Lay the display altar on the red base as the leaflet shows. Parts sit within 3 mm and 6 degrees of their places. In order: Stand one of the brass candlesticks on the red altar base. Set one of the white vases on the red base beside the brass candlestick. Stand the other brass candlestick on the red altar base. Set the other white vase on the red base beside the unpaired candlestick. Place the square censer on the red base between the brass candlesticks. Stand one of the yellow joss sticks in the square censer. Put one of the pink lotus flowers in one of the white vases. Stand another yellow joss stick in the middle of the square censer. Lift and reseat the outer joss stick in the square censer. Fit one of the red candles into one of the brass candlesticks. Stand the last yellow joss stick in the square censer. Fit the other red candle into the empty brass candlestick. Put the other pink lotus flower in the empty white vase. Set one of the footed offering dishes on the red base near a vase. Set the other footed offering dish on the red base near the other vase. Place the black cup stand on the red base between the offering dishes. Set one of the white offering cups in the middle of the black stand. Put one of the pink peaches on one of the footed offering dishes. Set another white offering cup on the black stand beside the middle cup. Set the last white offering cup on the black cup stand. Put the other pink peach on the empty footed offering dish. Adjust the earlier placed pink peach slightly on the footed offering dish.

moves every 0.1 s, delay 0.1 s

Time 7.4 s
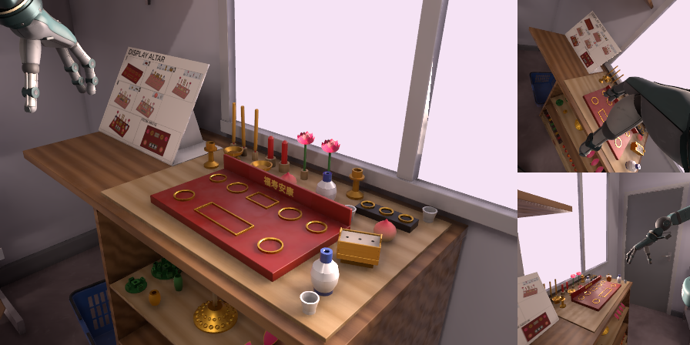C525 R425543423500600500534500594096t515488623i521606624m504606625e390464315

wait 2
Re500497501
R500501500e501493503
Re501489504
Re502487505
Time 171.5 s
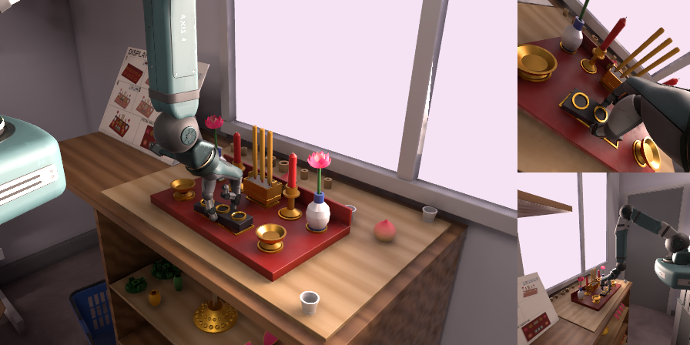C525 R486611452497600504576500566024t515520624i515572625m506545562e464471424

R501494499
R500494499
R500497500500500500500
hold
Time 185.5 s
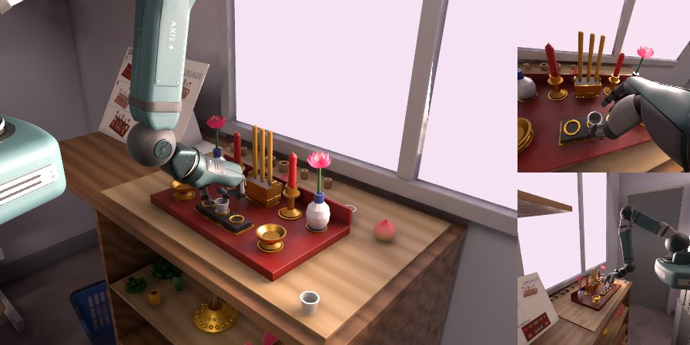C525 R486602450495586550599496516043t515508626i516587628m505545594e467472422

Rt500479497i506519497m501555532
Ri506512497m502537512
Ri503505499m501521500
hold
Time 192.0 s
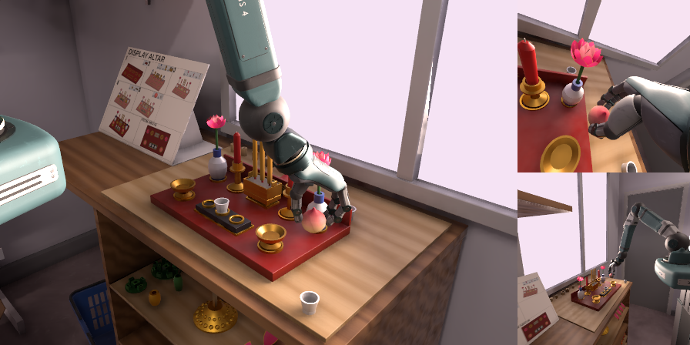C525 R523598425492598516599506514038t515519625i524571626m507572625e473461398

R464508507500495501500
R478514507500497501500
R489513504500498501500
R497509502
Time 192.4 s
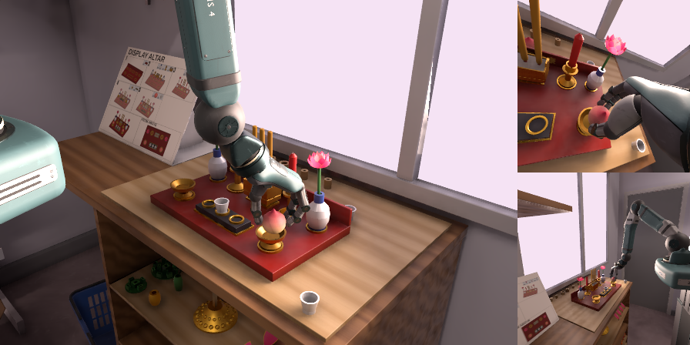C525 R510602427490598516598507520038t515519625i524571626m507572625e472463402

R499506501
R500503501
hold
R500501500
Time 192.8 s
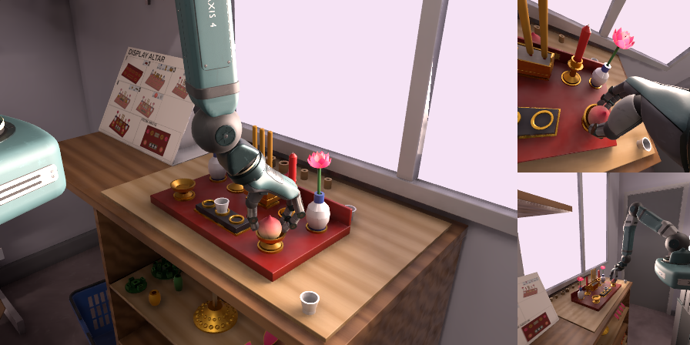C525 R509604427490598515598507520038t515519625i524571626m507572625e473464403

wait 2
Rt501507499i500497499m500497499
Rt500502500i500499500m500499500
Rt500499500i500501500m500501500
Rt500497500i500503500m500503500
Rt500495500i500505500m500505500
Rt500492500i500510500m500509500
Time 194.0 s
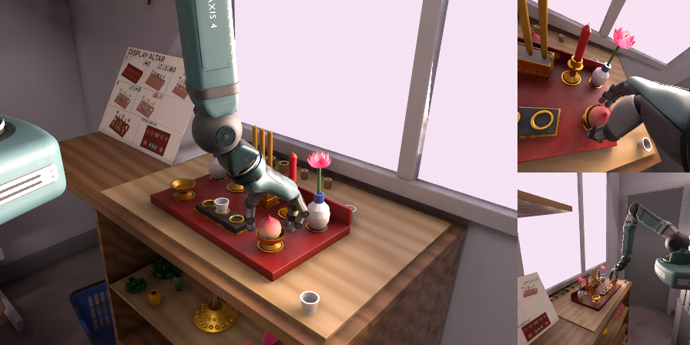C525 R510604427490598515598507520056t515512625i524581626m507584625e473464403

R505486486499502499500t500505500i500496500
R511491472497503498500m500495500
R516500459495503497500t500503500i500498500m500499500
R518507453494502496500t500507499i499496499m500497499
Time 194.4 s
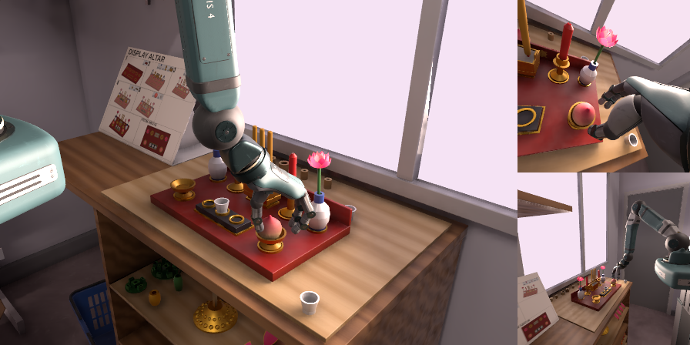C525 R514601416493599512599505516046t515517625i524577626m507579625e474462395

R518511452493502496500t500499500i500499500m500498500
R518514452493502496500t500497500i500501500
R517514455494502497500
R513513465496503498500
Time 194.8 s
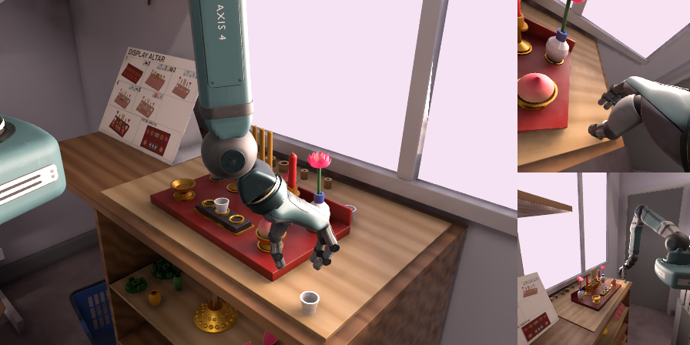C525 R522607396499600502599501513044t515517624i524577625m507577625e481467385

R508510477497502499500
R504505488
hold
R500500498500501499500
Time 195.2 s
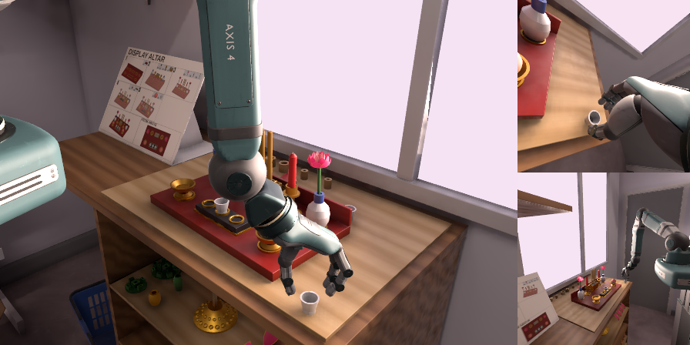C525 R524610389500600500599500511045t515517624i524577625m507577625e483470381

R500500499
R500500500500500500500
R500501500
R500506501
R500512501t500505500i500495500m500496500
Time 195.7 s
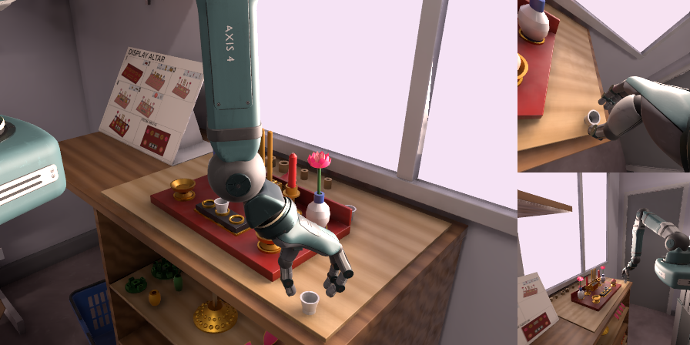C525 R524610389500600500599500511045t515517624i524577625m507577625e484471381

R500514501t500504500i500498500m500498500
R500512501t500504500i500497500m500497500
R499507500t500503500i500498500
Rt500499500i500499500m500499500
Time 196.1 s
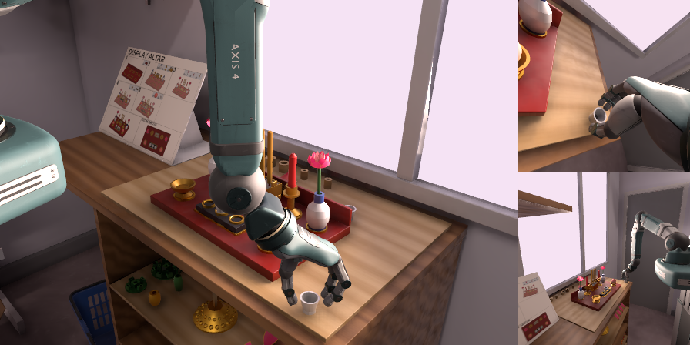C525 R524615390500600500599500511038t515521624i524573625m506574625e487475382

Rt500504500i500498500m500498500
Rt500505500i500495500m500495500
hold
Rt500505500i500495500m500495500
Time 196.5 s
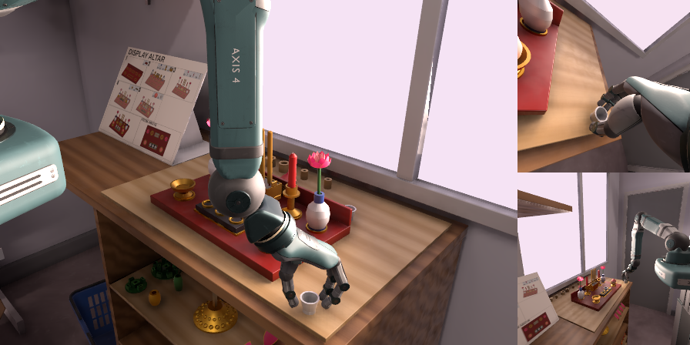C525 R524616389500600500599500511030t515525625i524569625m506570625e487475382

Rt500504500i500495500m500495500
Rt500505500i500495500m500495500
Rt499500500i500495500m500499500
Rt500504499i500499499m500499499
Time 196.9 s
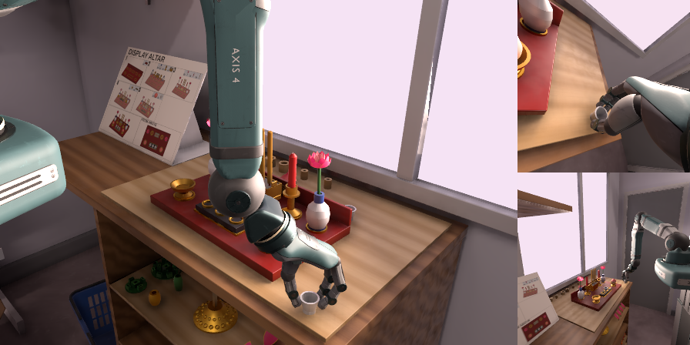C525 R524616389500600500599500511022t515527625i524565626m506565626e487475382

Rt501509498i499498499m500497499
R500499500m500497499
R500493500t501506498
R500487500
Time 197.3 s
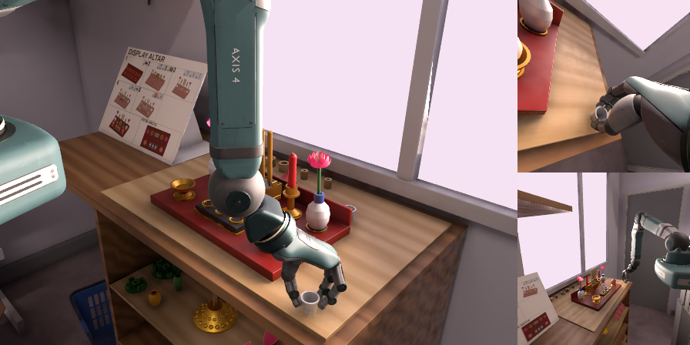C525 R524615389500600500599500511021t515529625i524565625m507566625e486474381

R500485500
R499488500t500506499i500496499
R500493500
hold
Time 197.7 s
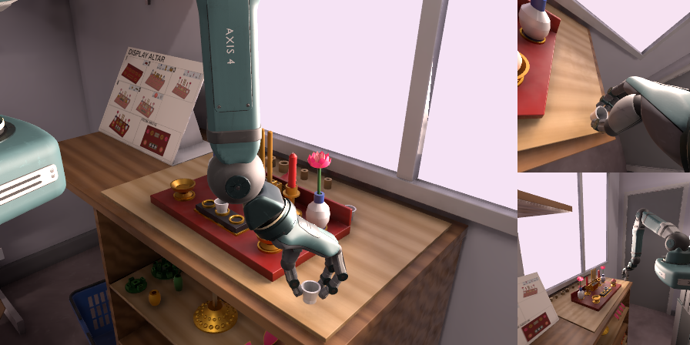C525 R524610389500600500599500511021t515529624i524565625m507566625e483470381

Rt501507498
Rm500496498
R499499501t501508498i499496499m500495498
R493493505500498500500
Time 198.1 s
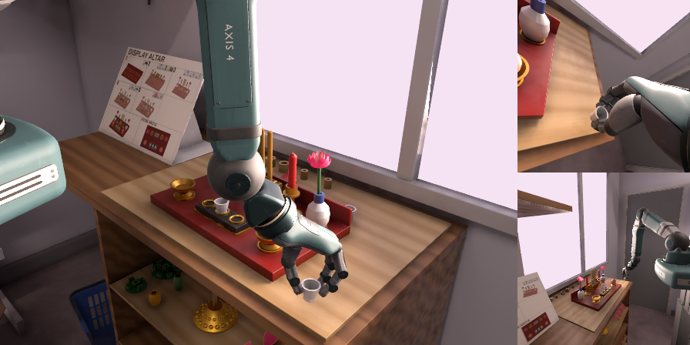C525 R524609389500600500599500511021t515529624i524565625m507565625e483469381

R484487511500496500500
R472486520500494500500i499495499
R464486529500491500500t501509498
R463487536500488500500
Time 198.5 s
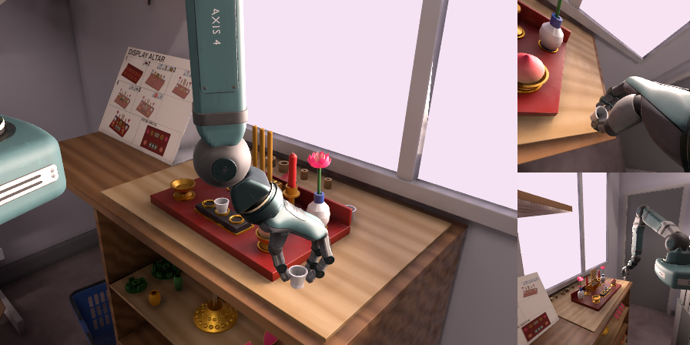C525 R515604396500600500598500518021t515529624i524564625m507565625e478463387

R465489541500487501500
R468491545500485501500
R472492548500484500500
R477493551501484500500
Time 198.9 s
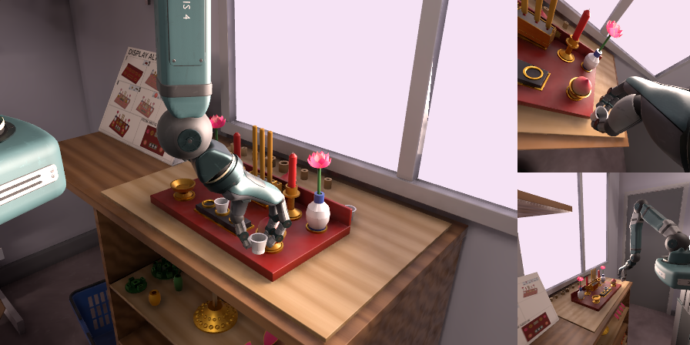C525 R500599413500600499592500538021t515529624i524564625m507565625e470458399

R481496554501485501500
R486501555501485501500
R490506553501487500500
R494514540501491500500
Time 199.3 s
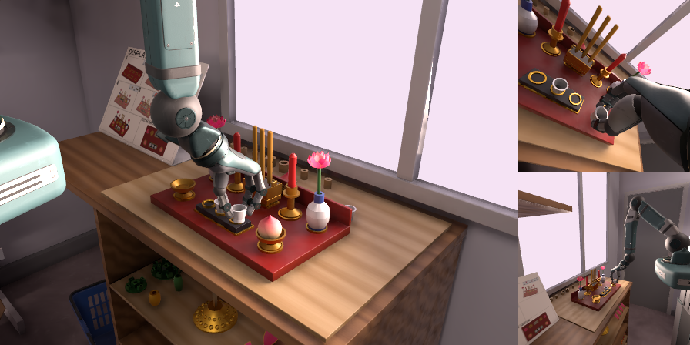C525 R493599435500600500581500558021t515529624i524564625m507565625e463459411

R497519524500495500500
R499516512
R500510504
R499506501500500500500
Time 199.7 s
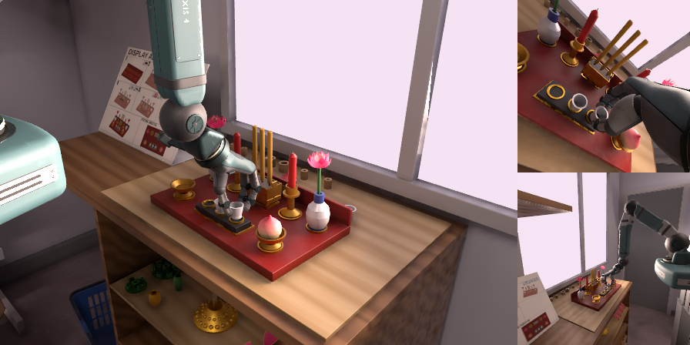C525 R493605444500600500577500564021t515529624i524564625m507565625e465465417

R499503501
hold
R500501500
hold
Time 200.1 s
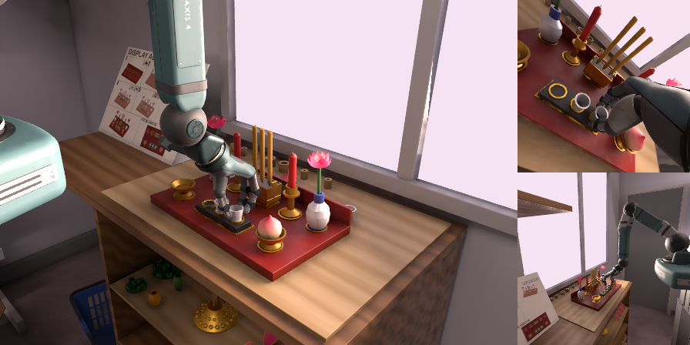C525 R492607444500600500577500564021t515529624i524564626m507565625e466466417

hold
Rt502507499i499496499m499496499
Rt501502500i500499500m500499500
Rt500499500i500501500m500501500
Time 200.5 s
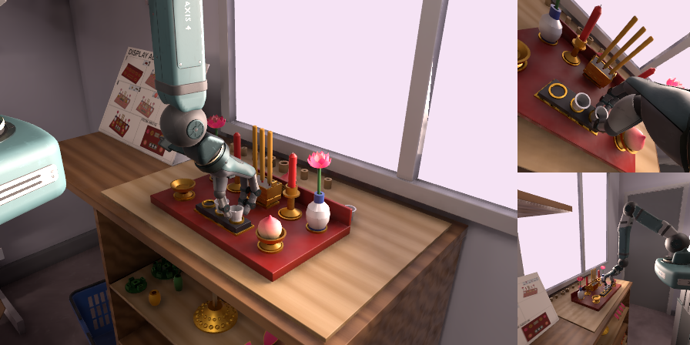C525 R492607444500600500577500564021t516529624i524564626m506565625e466466417

Rt499497500i500503500m501504500
Rt500495500i500505500m500505500
Rt500492500i500509500m500508500
Rt500494500i500507500m500505500
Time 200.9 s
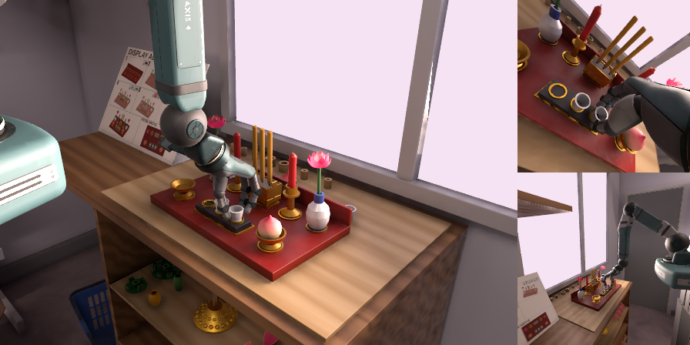C525 R492607444500600500577500564030t515524625i524569626m507570625e466466417

Ri500503500
Rt500499500
hold
R500498500
R500490500
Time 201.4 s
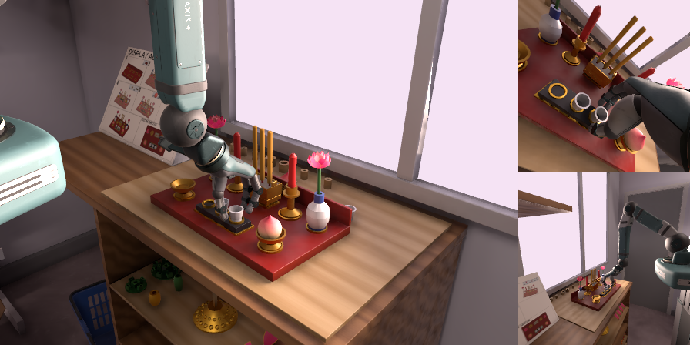C525 R492607444500600500577500564039t515520625i524574626m507574625e466466417

R501479500
R505466501500501500500
R509457502i500501500m500501500
R516455504499502501500
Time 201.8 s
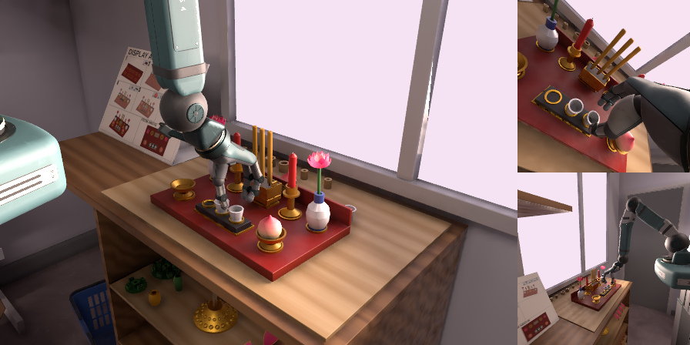C525 R494595445500600500578500563039t515520625i524574626m507574625e458454410

R523457506499503502500
R533463509498503503500
R540470511497503503500
R545478513497503504500
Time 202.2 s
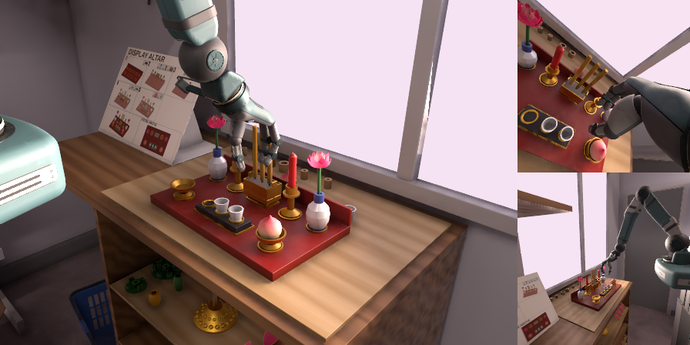C525 R505578448497600498580504560040t515520625i524574626m507575625e452447403

R548486513497504505500
R549494513497504505500
R550500513497503505500
R549508513497503505500
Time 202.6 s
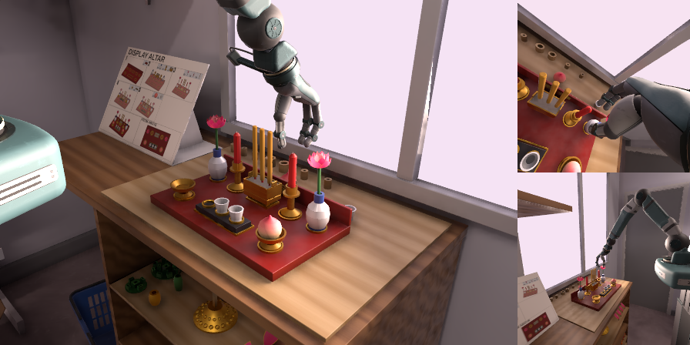C525 R526572454489599493583513555040t515520625i524574626m507575625e461454405

R547515512497503504500
R542525511498502503500
R536534510499502502500
R527541507
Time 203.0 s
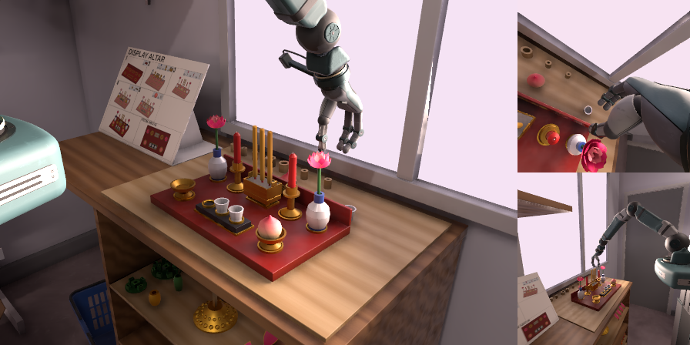C525 R545581459482598489583522551040t515520625i524574626m507575625e475472411

R519546505500501500500
R512547503
R507546502
R504536501
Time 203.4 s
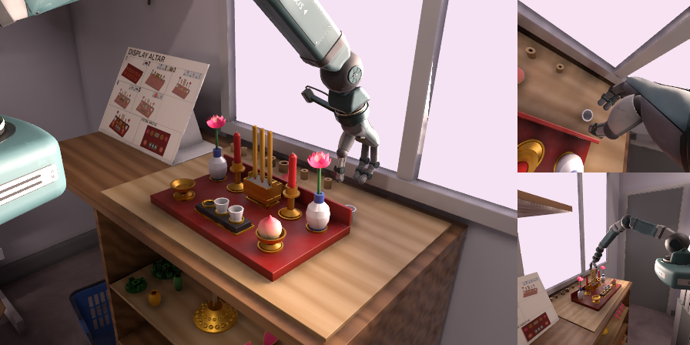C525 R553601461480597488584523549040t515520625i524574626m507575625e482489415

R501524500
R500511500
R500503500500500500500
hold
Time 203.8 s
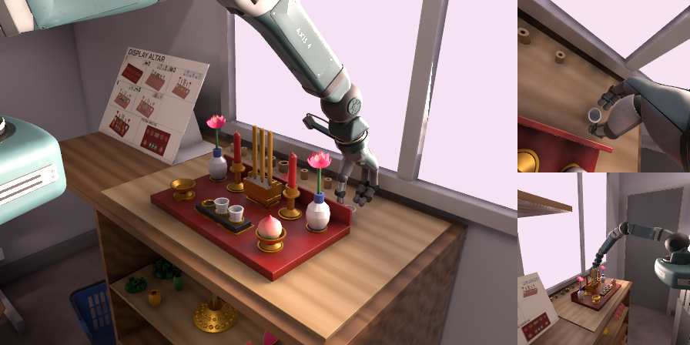C525 R553610461481597489584522549040t515520625i524574626m507575625e483494415

hold
R500506500
R500513500t500502500i500498500
R500515500t500501500m500498500
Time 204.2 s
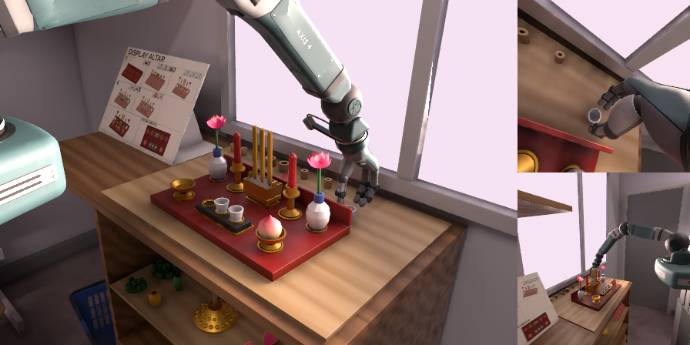C525 R553611461480597489584523549040t515520625i524574626m507575625e484497416

R500512500
R500506500
hold
R500500500
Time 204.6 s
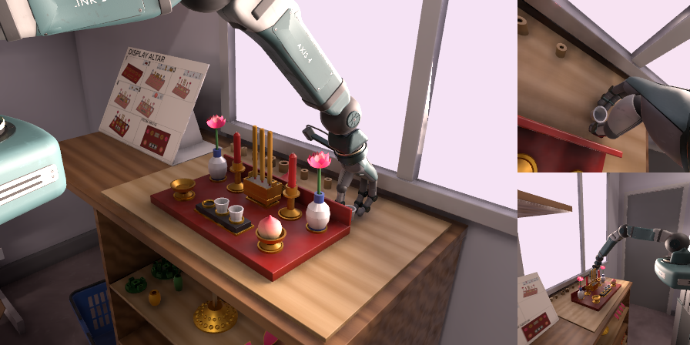C525 R553615461481597489584523549037t515521625i524573626m507573625e484499416

Rt500505500i500494500m500495500
hold
Rt500505500i500493500m500495500
Rt500505500i500493500m500495500
Rt500505500i500493500m500495500
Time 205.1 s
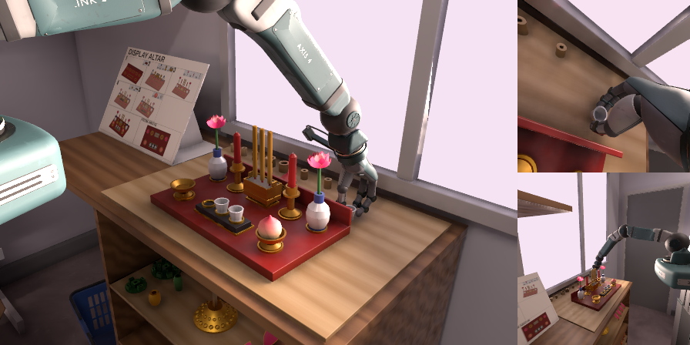C525 R553616461481597489584523549026t515525625i524566626m507567625e484499416

Rt500499500i500499499m500495500
Rm500495500
Rt500505499i499495499m500499500
Rt500511498i499493499m499499499
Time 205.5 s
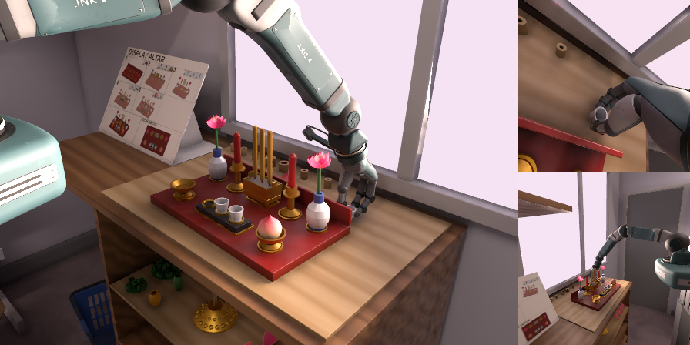C525 R553616461481597489584523549023t515525625i524564625m507562626e484499416

hold
R500499500t501509498
R500493500m500498499
R500487500
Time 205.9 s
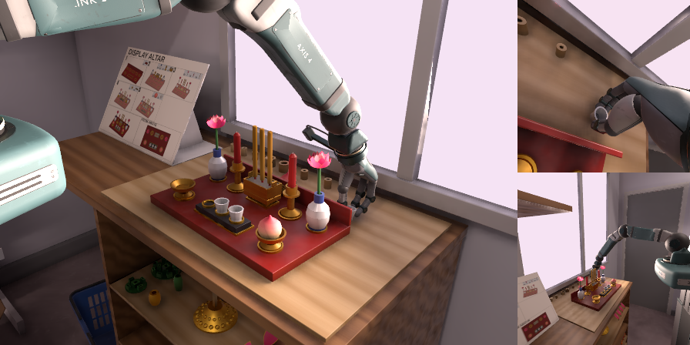C525 R553615461481597489584523549020t514527625i524562626m506563625e484498416

R499486500i499493498
R500487500
R500492500t502509498m500497498
R500498500m500497499
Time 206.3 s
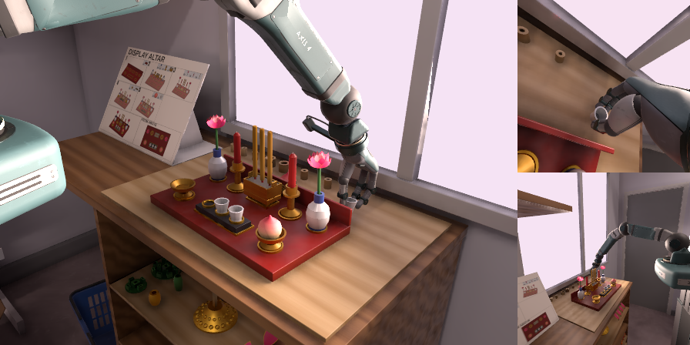C525 R553609461481597489584522549020t515527624i524562626m506563625e483494415

hold
hold
R499489500
R499477499t501510498i498492498
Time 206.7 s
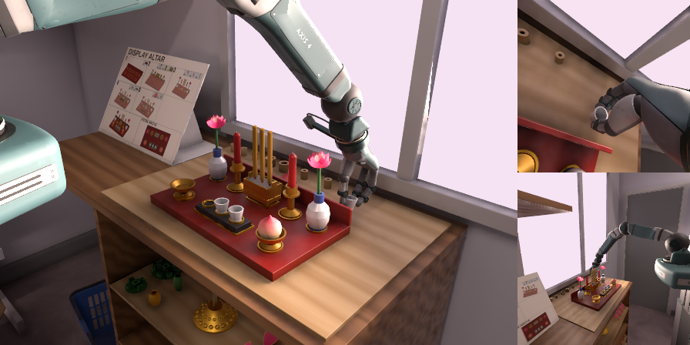C525 R553609461480597489584523549020t515528624i525562626m506563625e483493415

R497463498
R495454498
R492450497
R488450495500500500500t502511498
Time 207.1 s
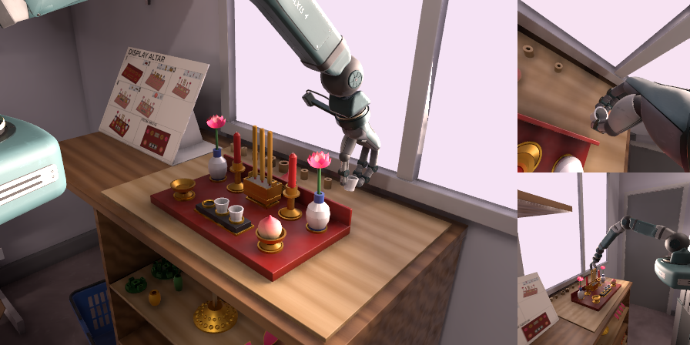C525 R552592460481598489584522549020t515527625i524562626m506563625e478478412

R481452492500499499500
R473457490
R464466488501499499500
R458476488501499499500
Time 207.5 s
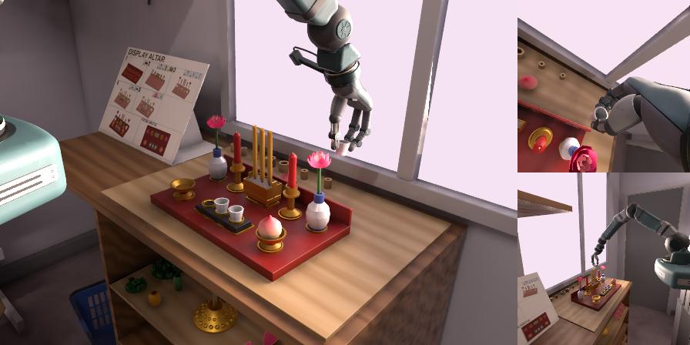C525 R542572457483598490584520551020t515528625i524562626m506563625e467460407

R452489489501498498500
R449501491502497498500
R449510495502496498500
R450516499502495498500
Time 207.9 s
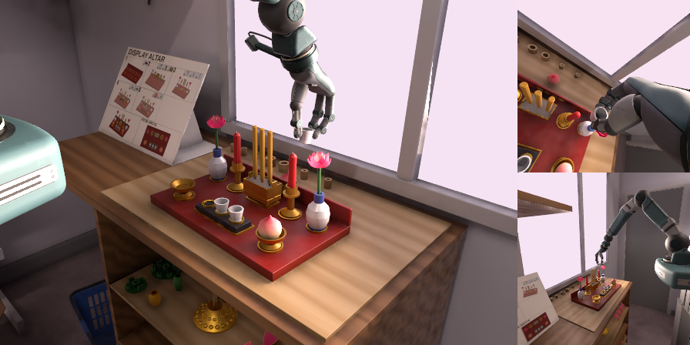C525 R521569452487599492583515554020t515528625i524562626m506563625e454448403

R451520503502494498500
R451522505502493498500
R453524508502492498500
R454526511502492499500
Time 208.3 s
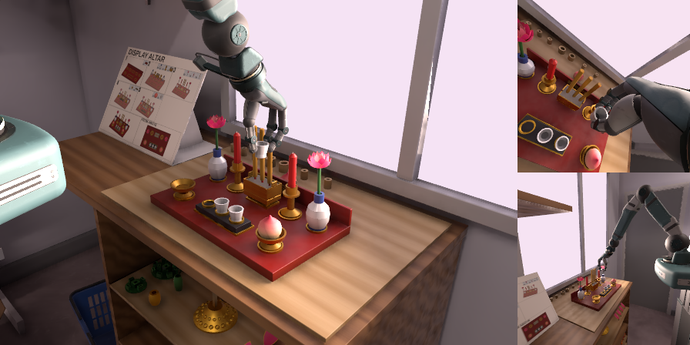C525 R500577453491599495577510563020t515528625i524562626m506563625e450447406

R457530513502492499500
R461533513502492499500
R468537513501493500500
R475539511501494500500
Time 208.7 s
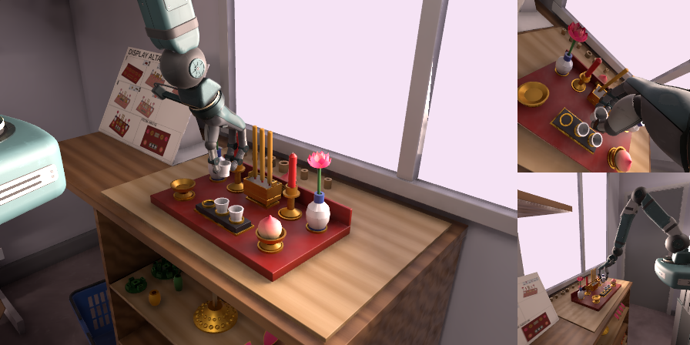C525 R483591458494600496569507572020t515528625i524562626m506563625e451455418

R485533507501496500500
R493523503
R497511501
R499503501
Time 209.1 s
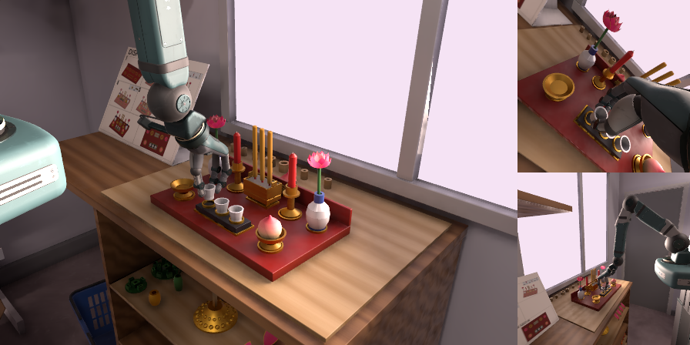C525 R477604460494600497565507575020t515528625i524562626m506563625e454463425

hold
hold
R500501500
R500502500
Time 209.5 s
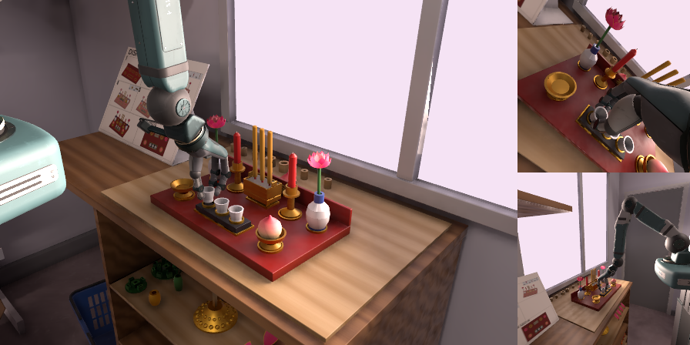C525 R477604460494600497565506575020t515528625i524562626m506563625e454463426

R501504501t502510497i499491497
R501505500
R500504500
R500502500
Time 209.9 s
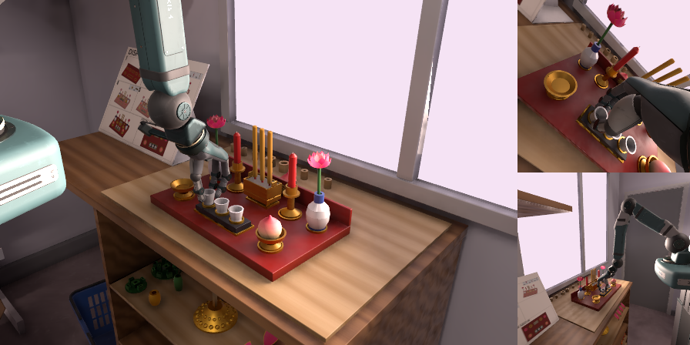C525 R477606461494600497565506575020t515527624i525561626m506563625e455465426

hold
hold
Rt502508498i498494498m500498499
Rt501503500i499498500m500499500
Rt500499500i500501500m500501500
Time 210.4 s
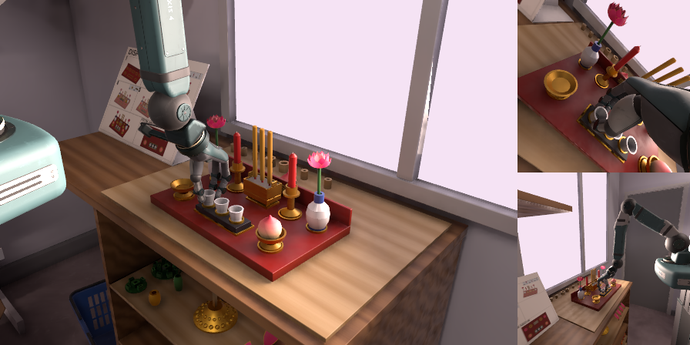C525 R477606461494600497565506575020t515527624i524562626m506563625e455465427

Rt500497500i501503500m500504500
Rt500495500i500505500m500506500
Rt500491500i500513499m500510500
Rt500495500i499510499
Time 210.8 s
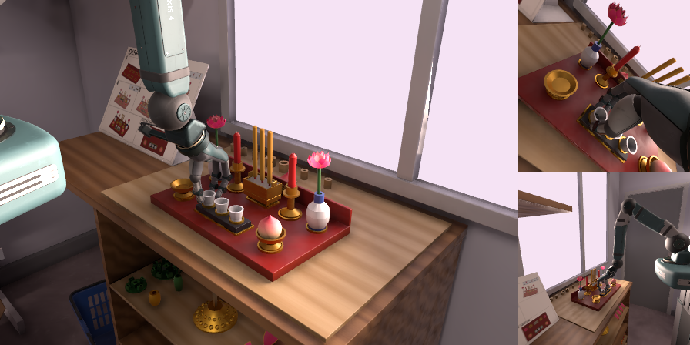C525 R477606461494600497565506575030t515523625i525567626m506568625e455465427

hold
Ri500501500
Rt500501500
R500499500i500499500
R500490500
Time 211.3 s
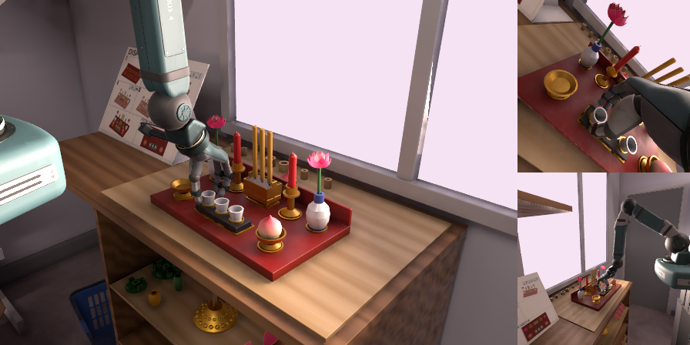C525 R477606461494600497565506575040t515519625i524575625m506574625e455465426

R500478501
R501465503500499500500
R503455507t500494500i500506500m500506500
R505453514499499500500t500490500i500510500m500510500
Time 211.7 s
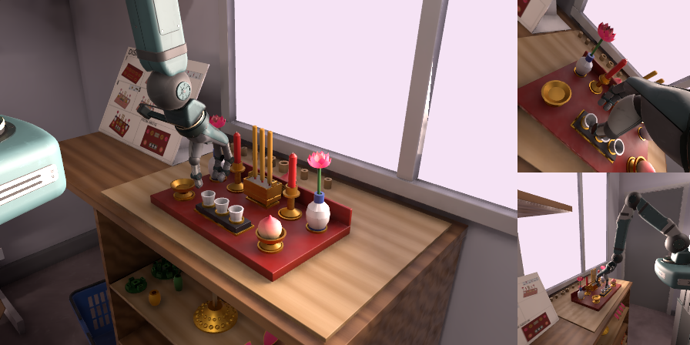C525 R478592462494600497565506576042t515518625i524576625m506576625e448454419

R509455521499498501500t500491500m500509500
R515463529499498501500
R520472536499498501500
R527485539498498501500
